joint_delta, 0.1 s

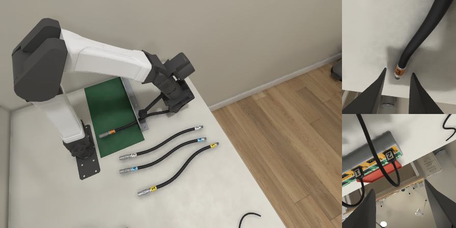R joints -8 -54 151 30 82 12, 286 -297 109, 80 4 -60, 14 96 25, 75. L joints -3 11 117 28 89 -4, 421 320 20, 41 1 -91, 1 100 2, 38. Camera 277 -8 603, 18 46 -87, 91 -40 -2

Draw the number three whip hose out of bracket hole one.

L500511501489500498500
